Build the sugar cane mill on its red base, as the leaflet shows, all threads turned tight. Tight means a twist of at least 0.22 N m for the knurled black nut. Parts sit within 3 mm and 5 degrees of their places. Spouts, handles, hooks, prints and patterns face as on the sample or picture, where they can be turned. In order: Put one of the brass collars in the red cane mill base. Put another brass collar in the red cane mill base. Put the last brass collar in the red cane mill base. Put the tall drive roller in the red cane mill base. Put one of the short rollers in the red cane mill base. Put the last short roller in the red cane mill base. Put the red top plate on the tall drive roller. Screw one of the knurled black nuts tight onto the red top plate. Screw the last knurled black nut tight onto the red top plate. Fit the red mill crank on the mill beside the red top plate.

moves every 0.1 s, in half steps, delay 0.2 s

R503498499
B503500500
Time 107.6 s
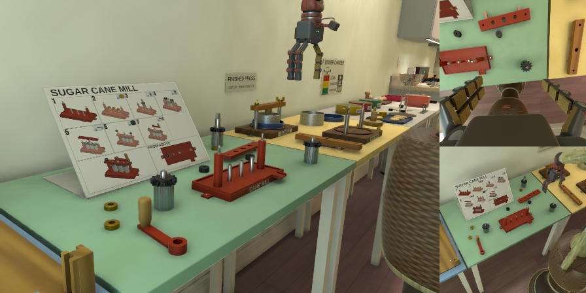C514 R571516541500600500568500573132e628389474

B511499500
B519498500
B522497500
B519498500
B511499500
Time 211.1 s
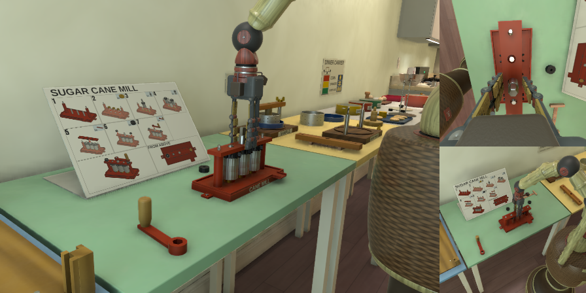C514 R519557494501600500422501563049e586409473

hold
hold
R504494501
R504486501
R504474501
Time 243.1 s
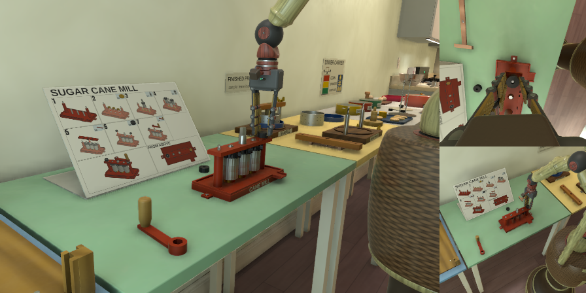C514 R536552515500600500576499435031e597405481

R504496499500606500500
R504496499500606500500
R504496499502596501500
R504496499500578500500
R504496501500550500500
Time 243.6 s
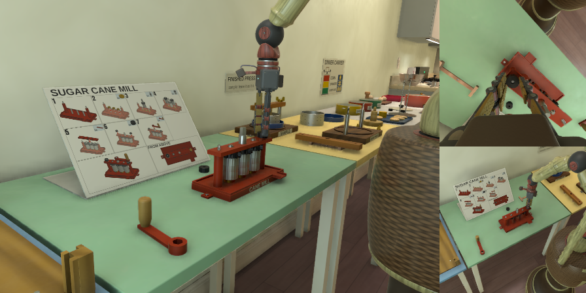C514 R536552515500600500492500400031e597405481

R504496501500522500500
hold
hold
R504496501500500500511
hold
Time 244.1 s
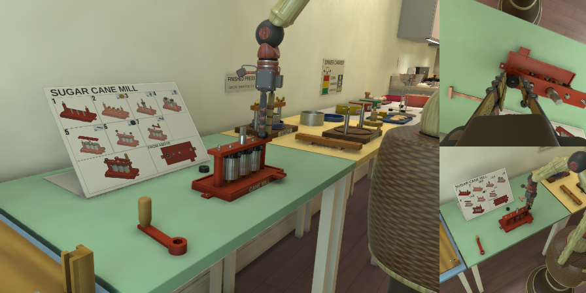C514 R536552515500600499469499405031e597405481

hold
hold
hold
hold
R503498499502492501500
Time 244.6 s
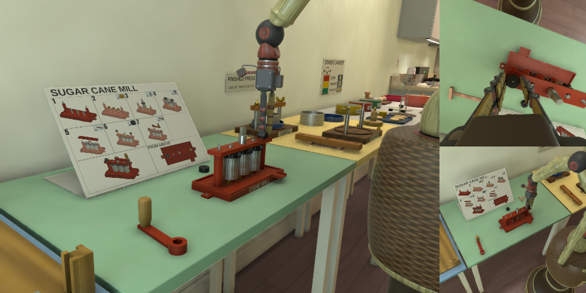C514 R536552515500600499469500405042e597405481

R503498499502470501500
R503496499500446500500
R504496501500420500500
R503496503500404500500
R504498501500396500500
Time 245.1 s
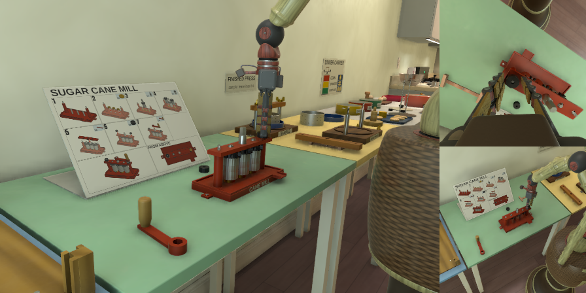C514 R536552515500600500505500400042e597405481

R502496501500396500500
R502498501500396500500
R501496503500394500500
R504496501500394500500
R504496501500396500500
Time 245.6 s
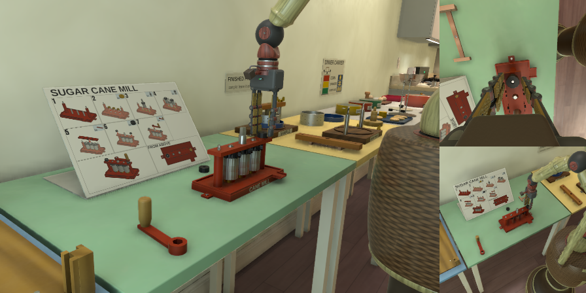C514 R536552516500600500585500447042e597405481

R502498501500396500500
R502498501500394500500
R502496501500394500500
R503496499500396500500
R501496498500396500500
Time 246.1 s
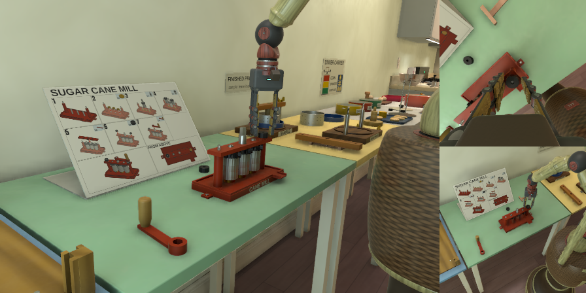C514 R536552516500600500592500539042e597405481

R501498498500394500500
R502498501500394500500
R503498499500396500500
R503496499500396500500
R503496499500394500500
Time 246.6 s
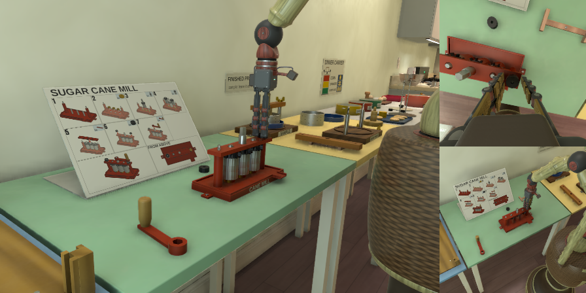C514 R535553515500600500511500599042e597405481

R504496499500394500500
R504496499500396500500
R503496497500396500500
R503498497500398500500
R504498499499414502500
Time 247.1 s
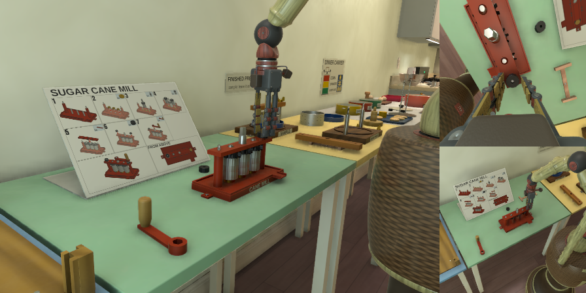C514 R535552515501600500425501566042e597405481

R504498501499436502500
R504496501500464500500
hold
R503496499
hold
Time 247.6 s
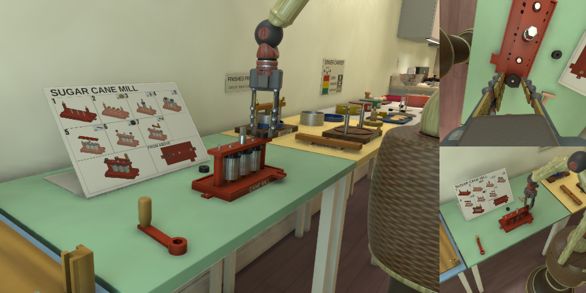C514 R535552515501600500405501532042e597405481

R503496499500500500483
hold
hold
R504498501
hold
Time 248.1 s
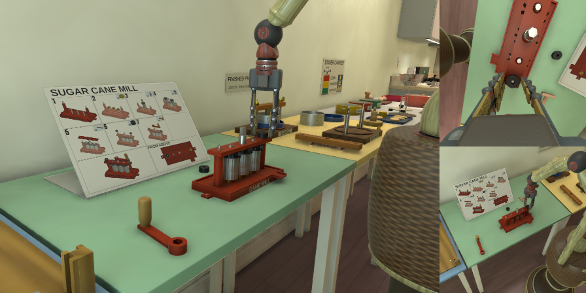C514 R535552515501600500405501532042e597405481

hold
hold
hold
hold
hold
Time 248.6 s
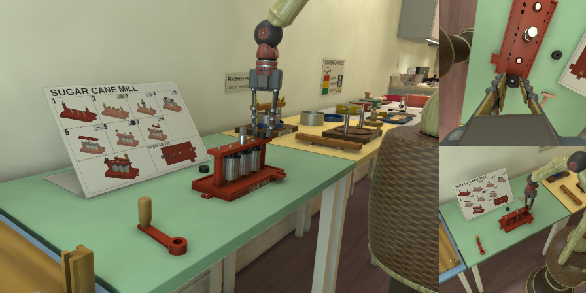C514 R535553515501600500405501532031e597405481

R504496499499506502500
R503496499499528502500
R503496499500552500500
R502496501502568501500
R502496501502576501500
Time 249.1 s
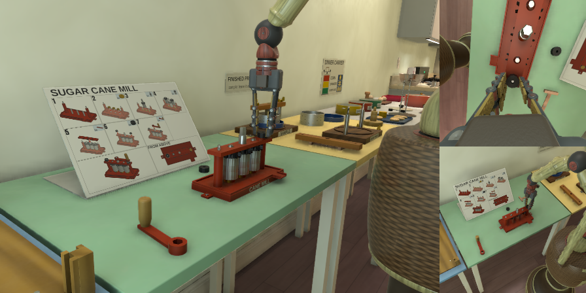C514 R535553515501600500413501550031e597405481

R502496501500576500500
R502496501499576502500
R502496501501576503500
R502496501500578500500
R502496501500578500500
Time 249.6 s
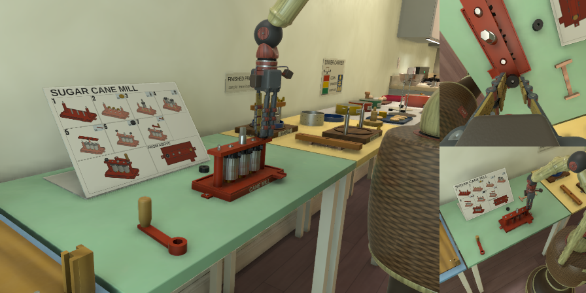C514 R535553515501600500465500594031e597405481

R504496501502576501500
R503496503502576501500
R503496503502578501500
R503496503502578501500
R503496503502576501500
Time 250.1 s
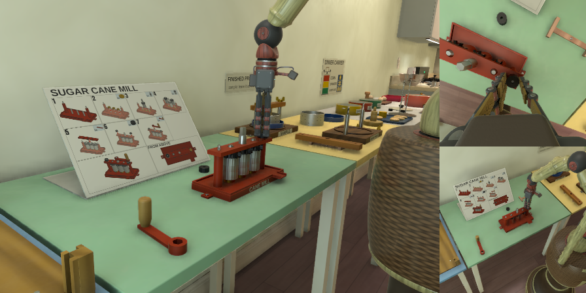C514 R535553515501600499541500591031e597405481

R503496503502576501500
R503496503502576501500
R503496503502576501500
R504496501502576501500
R504496501502578501500
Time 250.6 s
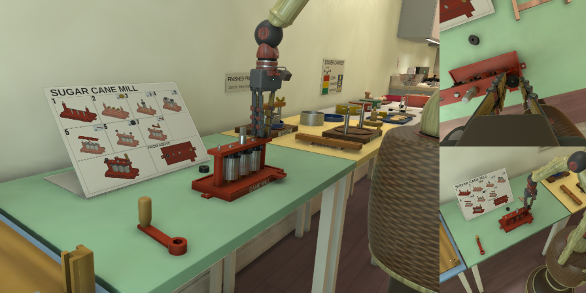C514 R535553515500600499590500543031e597405481

R506496502502578501500
R506496502500576500500
R506496502501576498500
R506496502501576498500
R506496502500578500500
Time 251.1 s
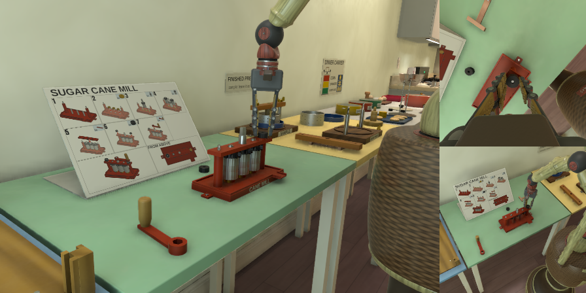C514 R536553515500600500596500474031e597405481

R506496502501578498500
R506496502501576498500
R506496502500576500500
R506496502500576500500
R506496500500576500500
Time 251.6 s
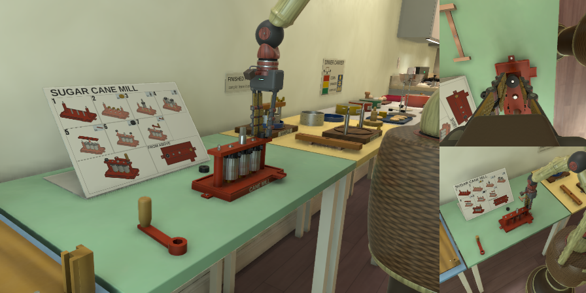C514 R536553515500600500556500417031e597405481

R506496500500578500500
R506496500500578500500
R506496500500576500500
R506496500500570500500
R504496499498560499500
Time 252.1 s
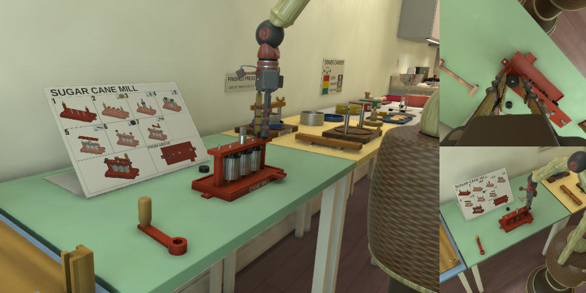C514 R536553515500600500490500400031e598405481

R504496499500488500500
hold
hold
hold
hold
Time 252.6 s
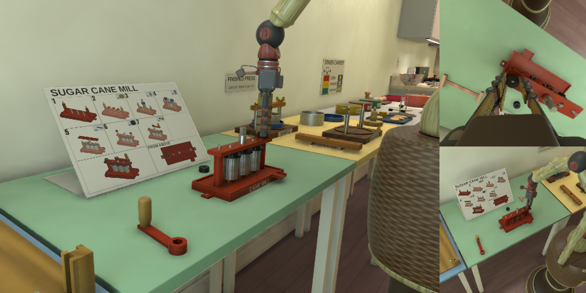C514 R536553515499600500489500401031e598405481

R502496501500496500511
hold
hold
hold
hold
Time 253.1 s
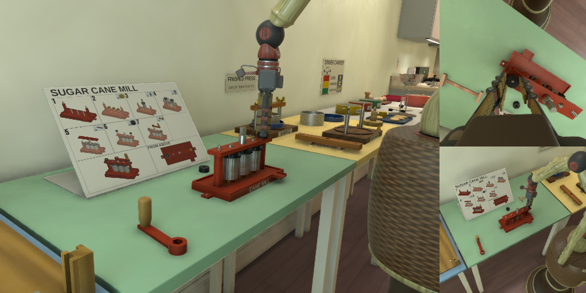C514 R536553515499600500490500401034e597405481

R504498499
R504498499500494500500
R504496499500470500500
R504496501501442498500
R504496501501416498500
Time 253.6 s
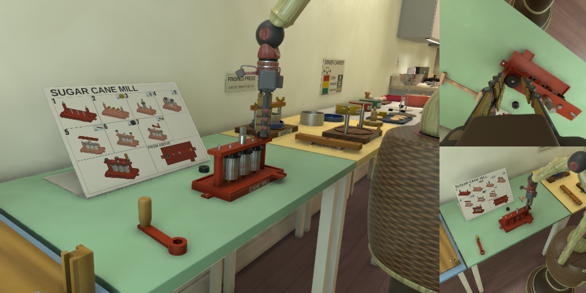C514 R536553515500600500499500400042e597405481

R504498501500398500500
R503498503500390500500
R504496501500392500500
R502496501500408500500
R502496501500430500500
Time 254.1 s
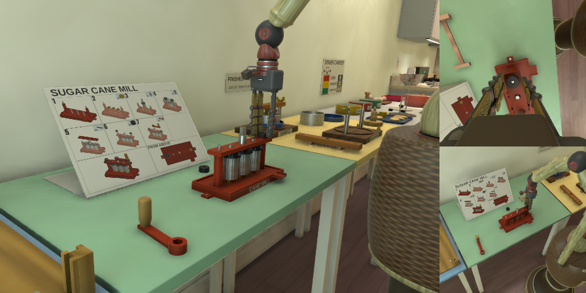C514 R536553516500600500583500444042e597405481

R502498501500462500500
hold
hold
hold
R504496499500500500483
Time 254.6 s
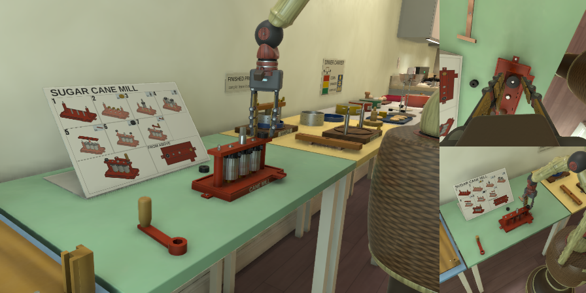C514 R536553516500600500594500465042e597405481

hold
hold
hold
hold
hold
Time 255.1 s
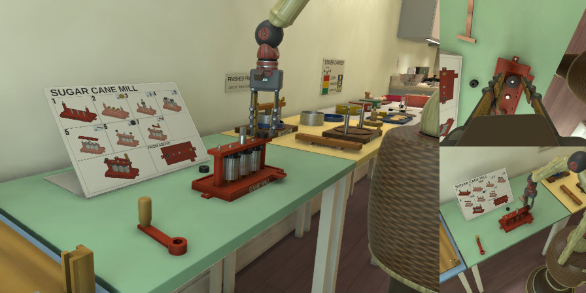C514 R536553516501600500594500465041e597405481

hold
hold
hold
hold
R504496501500502500500
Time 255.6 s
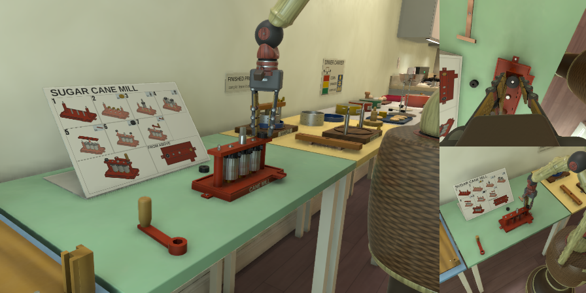C514 R536553516500600500593500464031e597405481

R504496501500514500500
R504496499500524500500
R504496499500528500500
R504496499500524500500
R504496501500520500500
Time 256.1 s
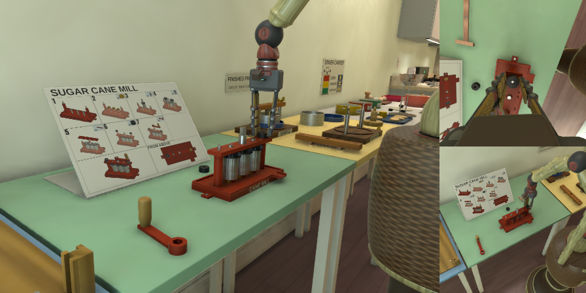C514 R536553515501600500588500452031e597405481

R506496502500514500500
R506496502
R506496502500506500500
hold
hold
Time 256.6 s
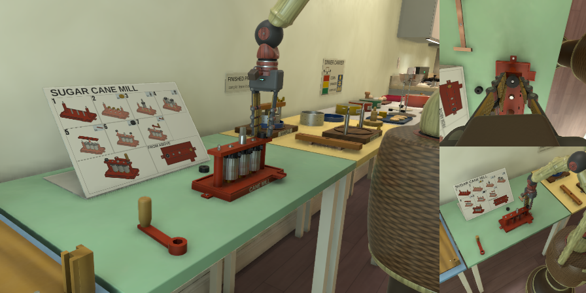C514 R536553515500600500584500446031e597405481

R504496501500500500500
hold
hold
hold
R502496501
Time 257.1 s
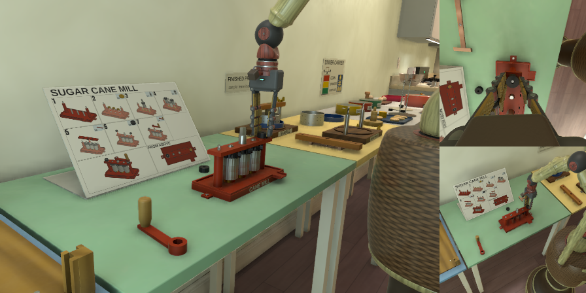C514 R536553515500600500584500446031e597405481

hold
hold
hold
R504496501500500500515
hold
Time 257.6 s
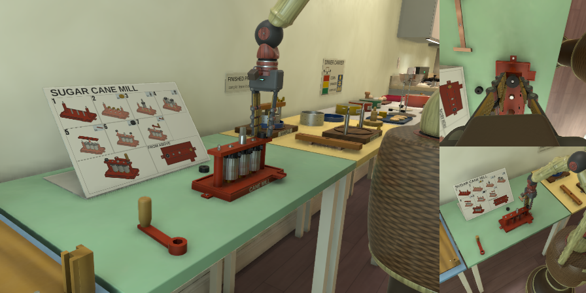C514 R536553515500600500584500446031e597405481

hold
hold
R503498499
hold
hold
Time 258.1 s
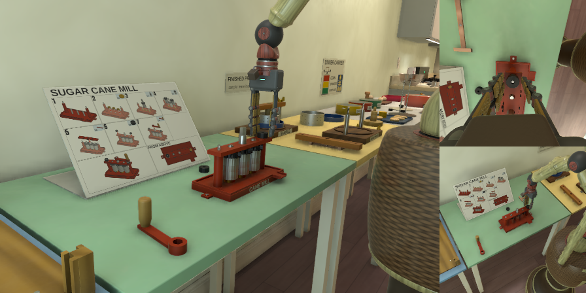C514 R536553515501600500584500446046e597405481

R504490501
R506480502500502500500
R499462504500488500500
R487448502500464500500
R470450503499442502500
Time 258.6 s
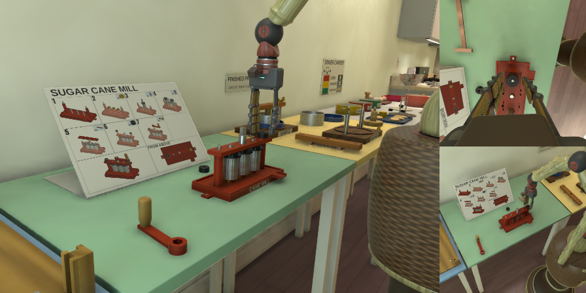C514 R536549516501600500585499448046e599404480

R457466503500426500500
R448486504500418500500
R444500505500416500500
R446512505498416499500
R444518503500416500500
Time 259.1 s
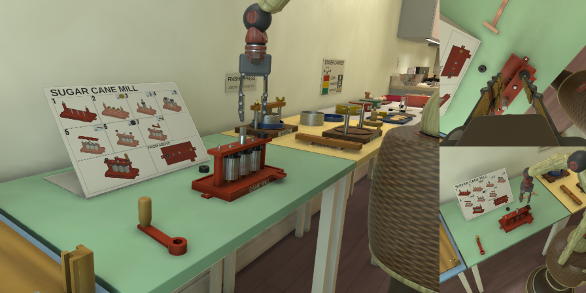C514 R523543517501600500599499511046e594404480

R445526501499418502500
R446532499499418502500
R445536501499416502500
R445540501499416502500
R448546500501416503500
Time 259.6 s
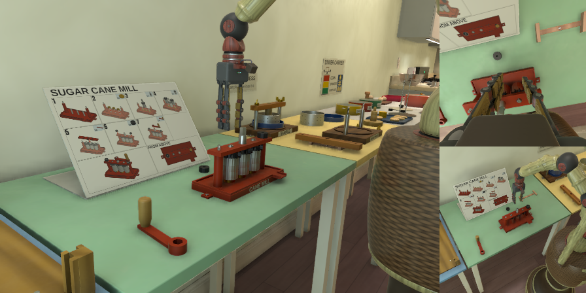C514 R508551517501600499564500577046e581414484

R450550498501416503500
R453554497499418502500
R457558496499420502500
R469556498499430502500
R484548499501442503500
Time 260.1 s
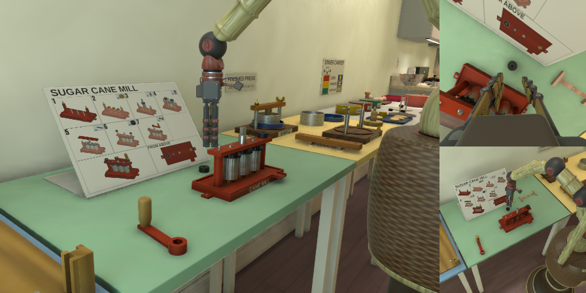C514 R494566517501600499493501600046e567427486

R496532501501464503500
R502516501
R502502501499498502500
R503498499499500502500
hold
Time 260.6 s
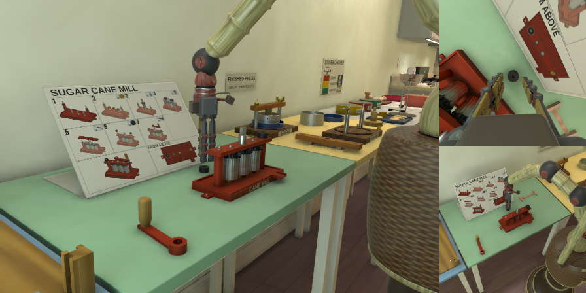C514 R491574517501600500465501594046e563433487

hold
hold
hold
R504496501
hold
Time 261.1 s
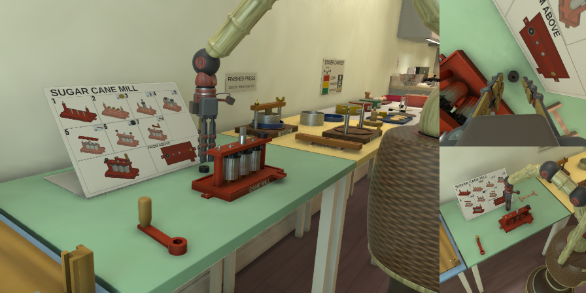C514 R491574517500600500465500594046e563433487

hold
hold
R504502501
R504510501
R504520501
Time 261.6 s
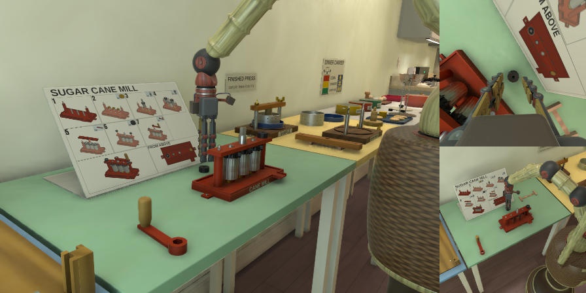C514 R491574517500600500465500594046e563433487

R503528503
R504530501
R504524501
R503514499
R503504499
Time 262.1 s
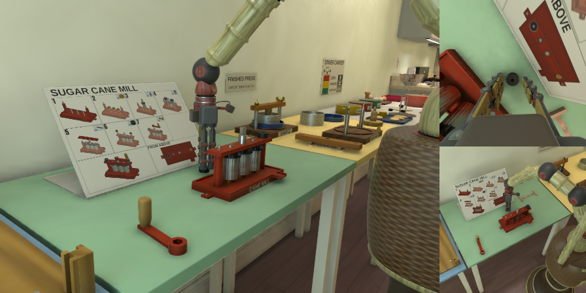C514 R491582517501600500465501594046e561438489

hold
R504496501
hold
hold
R503498499500500500475
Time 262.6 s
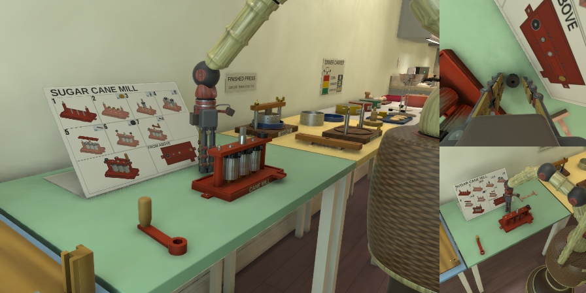C514 R491583517500600500465500594046e560439489

hold
hold
hold
hold
R504496501
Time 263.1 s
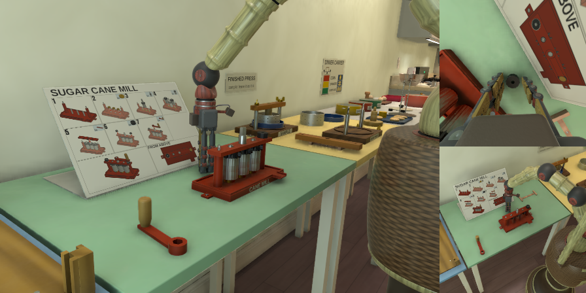C514 R491583517501600500465500594037e560439489

hold
hold
hold
hold
R503494499
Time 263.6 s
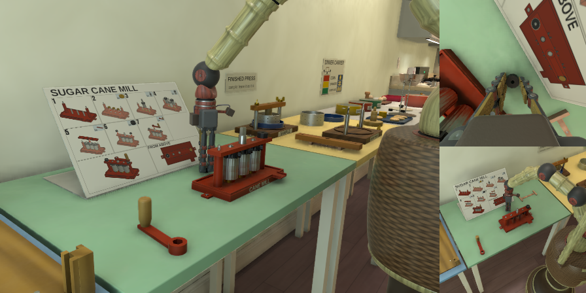C514 R491583517501600500465500594031e560439489

R503486499
R503472499
R503448497500494500500
R504424493500486500500
R506406481500466500500
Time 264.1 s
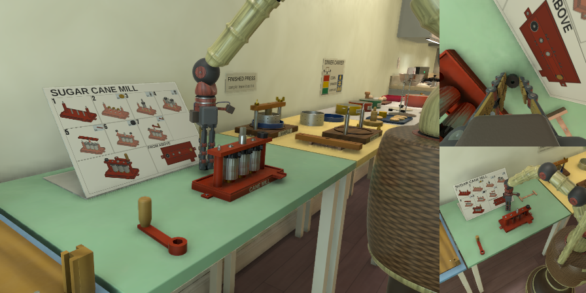C514 R491578517500600500464500593031e562435488

R507400465500446500500
R510406451500428500500
R511416441501418498500
R515432435499414497500
R516446434499414497500
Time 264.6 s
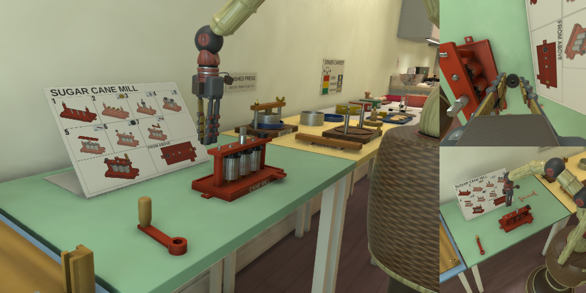C514 R493553505500600501418499557031e572420479

R519458435498414499500
R521464435498412499500
R526472435498412499500
R528478435500414500500
R531484439500414500500
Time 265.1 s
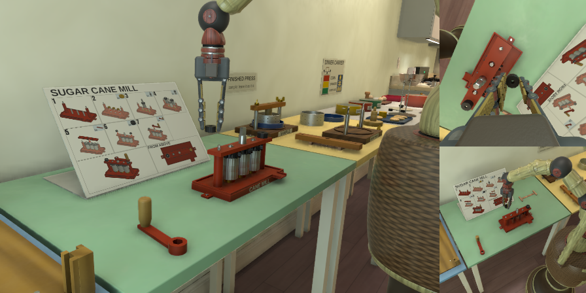C514 R498544488500600500402500480031e579411470

R531488443498414499500
R530496449498414499500
R528504454498418499500
R522510465500428500500
R516510478500444500500
